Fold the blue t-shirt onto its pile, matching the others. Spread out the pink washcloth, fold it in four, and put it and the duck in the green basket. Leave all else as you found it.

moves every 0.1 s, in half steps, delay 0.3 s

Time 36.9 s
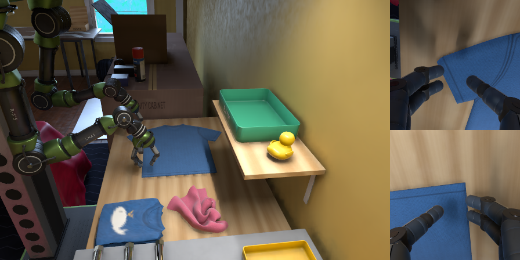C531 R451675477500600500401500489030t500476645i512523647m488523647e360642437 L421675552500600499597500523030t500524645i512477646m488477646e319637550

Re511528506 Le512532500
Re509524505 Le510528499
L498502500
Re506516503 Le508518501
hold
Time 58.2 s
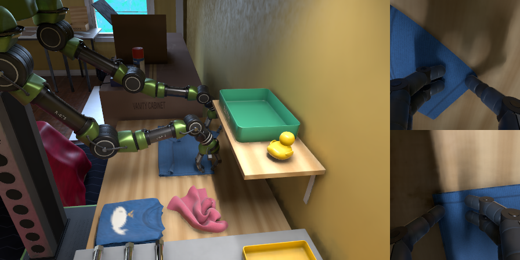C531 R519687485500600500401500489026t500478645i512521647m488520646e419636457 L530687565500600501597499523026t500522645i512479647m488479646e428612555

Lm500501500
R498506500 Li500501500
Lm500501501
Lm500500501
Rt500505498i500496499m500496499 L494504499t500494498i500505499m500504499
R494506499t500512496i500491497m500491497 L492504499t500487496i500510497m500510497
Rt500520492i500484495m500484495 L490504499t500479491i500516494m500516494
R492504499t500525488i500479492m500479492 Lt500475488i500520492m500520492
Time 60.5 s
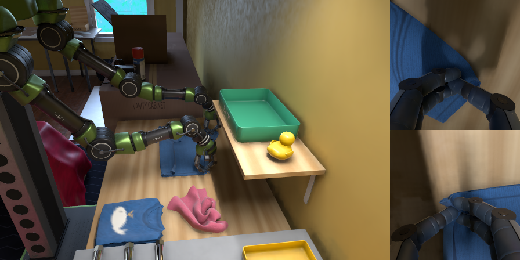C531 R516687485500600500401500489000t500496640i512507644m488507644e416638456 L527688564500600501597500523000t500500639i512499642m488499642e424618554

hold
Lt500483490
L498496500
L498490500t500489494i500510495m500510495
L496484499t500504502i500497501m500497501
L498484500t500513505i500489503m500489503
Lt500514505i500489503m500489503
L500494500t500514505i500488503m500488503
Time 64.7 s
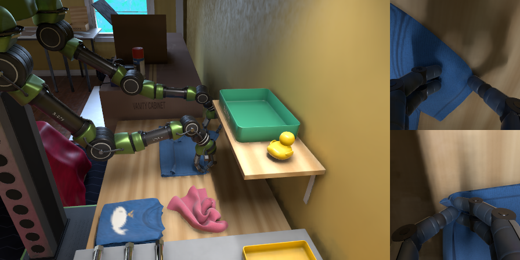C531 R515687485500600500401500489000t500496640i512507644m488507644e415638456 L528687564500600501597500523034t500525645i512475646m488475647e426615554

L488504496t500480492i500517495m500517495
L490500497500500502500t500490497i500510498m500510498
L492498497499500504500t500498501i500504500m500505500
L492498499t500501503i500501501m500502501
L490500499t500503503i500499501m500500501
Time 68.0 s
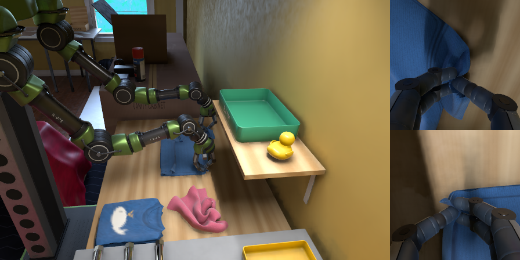C531 R514685484505600501401505489000t500496640i512507644m488507644e412640455 L519680563501600501597499522000t500505641i512494644m488494644e415628553

R484484498501500490500 L447462492501500490500
R482486499501500490500 L444466494501500490500
R482486499501500490500 L444474494501500490500
R482490497501500490500 L442480494502500488500
R484490498501500490500 L441488491501500490500
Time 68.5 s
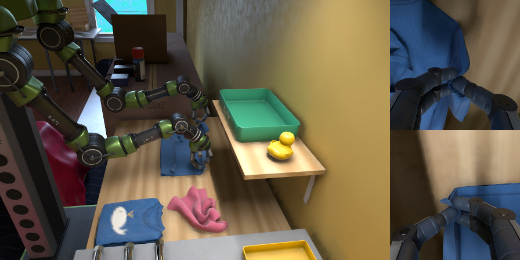C531 R512681484513599502401513489000t500496640i512507644m488507644e406644454 L510670562510599502597490522000t500505641i512494644m488494644e403638552

R482494497501500490500 L441492491501500490500
R482496497501500490500 L443500492501500490500
R482498497501500490500 L444506494502500488500
R484500500502500488500 L446516494502500488500
R482504499501500490500 L448520495502500488500
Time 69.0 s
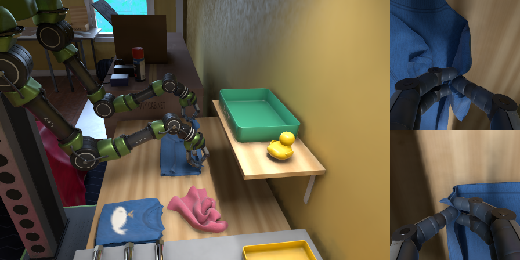C531 R508679484520598503403521490000t500496640i512507644m488507644e400647452 L497666560519598503596481522000t500505641i512494644m488494644e389646551

R484504498502500488500 L452526493501500490500
R486506498501500490500 L454532493501500490500
R488508498501500490500 L460538494501500490500
R488510498501500490500 L464540497502500488500
R490510499501500490500 L472538498502500488500
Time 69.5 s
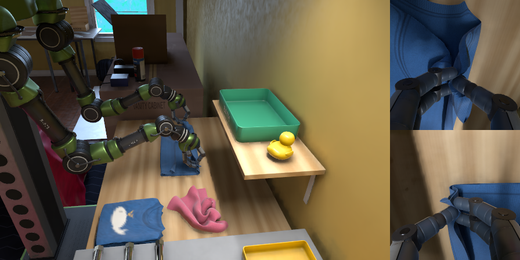C531 R505680484528596504405529490000t500496640i512507644m488507644e393650450 L486669559528596504594472521000t500505641i512494644m488494644e373652550

R492510499501500490500 L478536497501500490500
L486528498
R496504499501500496500 L490518499501500496500
R498502500
hold
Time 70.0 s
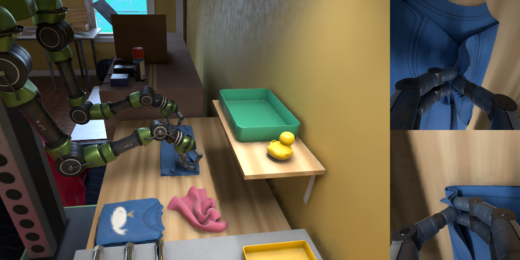C531 R503682484535593505407536490000t500496640i512507644m488507644e387651448 L479678558535593505591464521000t500505641i512494644m488494644e360654549

L498500500
hold
hold
hold
hold
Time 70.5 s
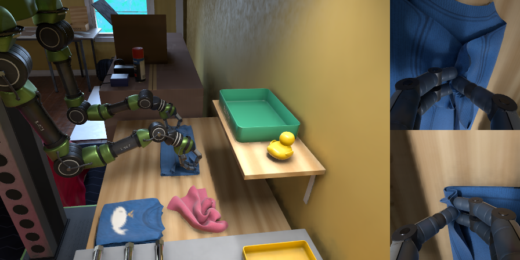C531 R503683484537593505408537490000t500496640i512507644m488507644e386652448 L478680558537593505590463521000t500505641i512494644m488494644e357654549

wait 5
R498500500499500508500 L498500500499498508500
R498502500498500516500 L498502500498496514500
R498504498497500520500 L498504500495494520500
R496506497497500522500 L496508499495494521500
R496506499497500522500 L496506499495494523500
R496502499497500522500t500517490i500484492m500484492 L494504497497494524500t500480488i500515492m500517491
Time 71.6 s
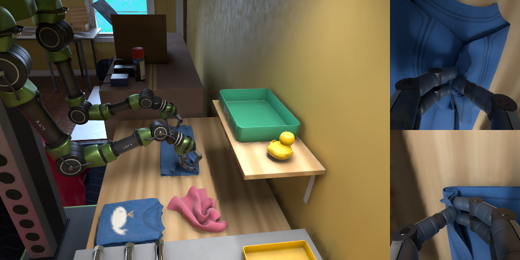C531 R503683484532595504406532490000t500496640i512507644m488507644e388651449 L478681558532595505592468523000t500505641i512494644m488494644e359654549

R492500499497500524500t500514493i500487494m500487494 L494500497497494524500t500485492i500511495m500513494
R490494499496500526500t500512494i500488495m500488495 L490498497496496526500t500488494i500509496m500510495
R488492500496500528500t500507497i500492497m500492497 L491492495496496526500t500493497i500505498m500506497
R488490498496500528500t500495502i500502500m500502500 L489492494496494528500t500504501i500497501m500497500
R488492498496500528500t500488504i500509502m500509502 L489490494496494528500t500512503i500490502m500491502
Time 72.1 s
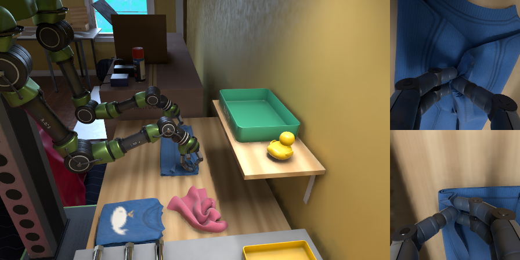C531 R501684483515599502402515490000t500496640i512507644m488507644e395649451 L477682558514599503595485528000t500505642i512494644m488494644e367653549

R488492498496500528500t500487505i500510502m500510502 L488490496496494528500t500512504i500490503m500491502
R492494499496500526500t500487504i500510502m500510502 L492494497496496526500t500512503i500489502m500490502
R496494499497500524500t500493502 L494496497497496524500i500494501
R498496500497500522500t500497500 L498496498497498522500
R500496500497500520500t500498499i500502500m500502500 L498496498497498520500t500502500i500498500m500497500
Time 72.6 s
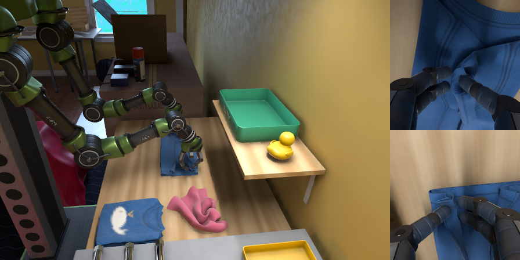C531 R499683483493600499401493489013t500484645i512515646m488515646e404645454 L474681557493600500595506532013t500515645i512486646m488486646e377650549

R498498500497500520500 L498498500497498520500
R498498500497500520500t500499500i500501500m500501500 L496498499497498520500m500499500
R494496499498500514500 L492498499498498516500
R488498498499500510500 L486500498499500510500
R482500497499500506500 L482502497499500506500
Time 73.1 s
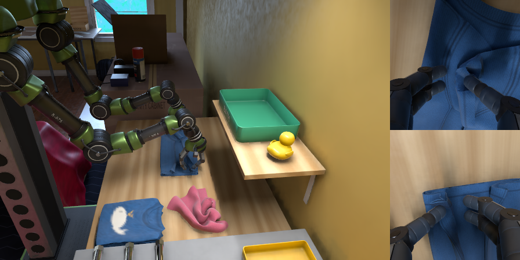C531 R498683483477597497403477490023t500479645i512519646m488519647e412640456 L473681556477597497592523533023t500521646i512481647m488480647e386647550

R480500497499500506500 L478502497499500504500
R480500497 L476502497
R478500497 L474502496500500502500
R476500497 L472502496
R476498497 L470500496
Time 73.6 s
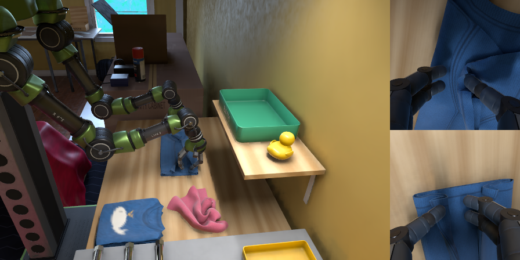C531 R495683483470595496405469490024t500479645i512520647m488520647e414638456 L470681556470595496590529534024t500521646i512480647m488480647e388646550

R474498496 L471500494
R476498497 L471500494
R476500497 L470500496
R476498497500502498500i500501500m500501500 L470498496t500502500i500498500m500498500
R476492499499508494500 L476490499501500494500
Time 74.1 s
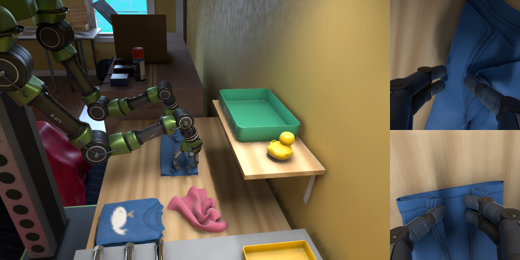C531 R490683482469595496405469490024t500479645i512520647m488520647e411641455 L464682555470595496589530533024t500521646i512480647m488480647e383649550

R478482501498514488500t500499500 L482480501502500488500t500504500i500496500m500497500
R479478503496520485500i500501500m500501500 L483476504502500484500m500497500
R481478503496520483500 L485474506502500484500
R486486502497514490500 L489482505
R492492501
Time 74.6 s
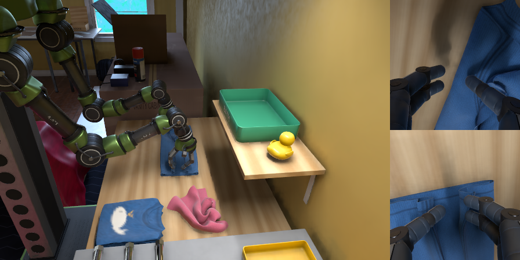C531 R486681482474596497404474496025t500478646i512520647m488520647e405644454 L459680555474596497591526534029t500524646i512478647m488478647e377651549

hold
R500498500500500500500
hold
Lt500501500i500499500
L498498500
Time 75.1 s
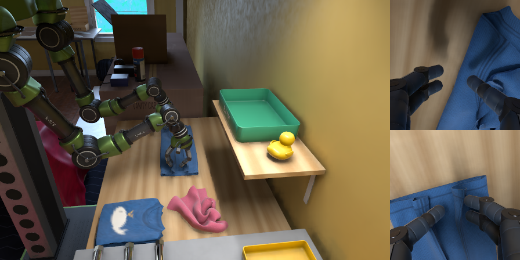C531 R484679482479598497402479504026t500478646i512521647m488521647e401646454 L458677556479598497592520534032t500525646i512476647m488476647e373652549

R496500499t500498500i500502500m500502500 L500496502t500502500i500498500m500498500
R494500499 L503496507
R492498499500498500500t500496500i500504500m500504500 L506494511t500503500i500496500m500496500
R488496500t500496500i500504500m500504500 L510494516500498498500t500503500
R486496500500498498500i500504500m500504500 L511494520t500503500i500497500m500497500
R484498500500496498500t500494500i500506500m500506500 L513494522502498498500t500505500i500495500m500495500
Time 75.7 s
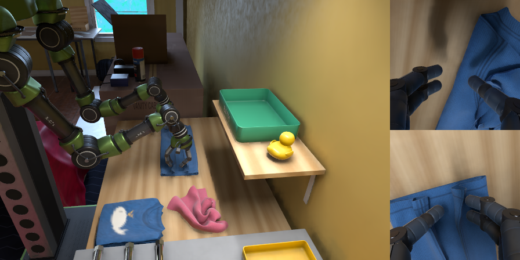C531 R483679482479598497402480504029t500476646i512522647m488522647e401646454 L458677556479598497592520534036t500527646i512475647m488474647e374652549

R484498498t500497500i500504500m500504500 L512492526502498498500t500503500i500497500m500497500
R482498497502496498500t500492500i500508500m500508500 L512494528t500508500i500492500m500492500
R484498500502496498500t500497500i500503500m500503500 L512496528500498498500t500503500i500497500m500497500
R484498500t500490500i500510500m500510500 L510498528500498498500t500509500i500491500m500491500
R484498500500496500500t500497500i500503500m500503500 L508500525500496498500t500503500i500497500m500497500
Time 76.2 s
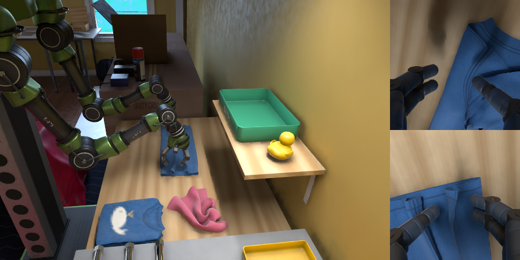C531 R481678482480598497402480501042t500470646i512529647m488529647e398647453 L461676561480598498592519535046t500532646i512469647m488469647e376651551

R486498498500496500500t500489500i500511500m500511500 L504502525t500510500i500490500m500490500
R486500498500496498500t500497500i500503500m500503500 L503502523502496498500t500503500i500497500m500496500
R488500498502496498500t500489500i500511500m500511500 L503504521t500510500i500489500m500489500
R490500499502496498500t500497500i500504500m500503500 L501504518502498498500t500503500i500496500m500496500
R490500499502496498500t500489500i500511500m500511500 L500506516500498498500t500511500i500489500m500490500
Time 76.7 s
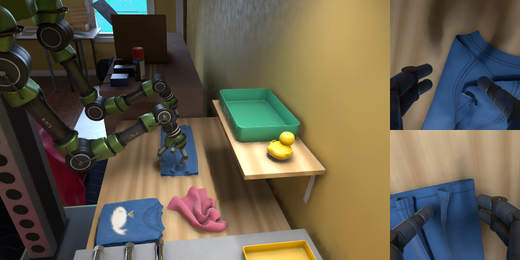C531 R478678482481598497402481498062t500460646i512539647m488539647e395649452 L464676567481598498591518537065t500542646i512460647m488460647e378650552

R492502499500496498500t500491500i500509500m500509500 L498508514500498498500
R492502499500496498500 L498508512500496498500i500494499
R494502499500496500500 L499508510
L499506506
R496502499 L499506504
